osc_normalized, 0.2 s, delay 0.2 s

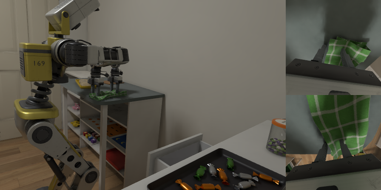R 312 162 817, 0 0 -100, 26 -96 0, 40. L 487 208 817, 0 0 -100, 23 -97 0, 48. Base. Camera -242 -1045 1142, 61 76 -23, 79 -61 7

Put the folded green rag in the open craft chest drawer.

[0.000, 0.000, -0.009, 0.000, 0.000, 0.000, 0.27, 0.000, 0.000, -0.018, 0.000, 0.000, 0.000, 0.13, 0.000, 0.000, 0.000]
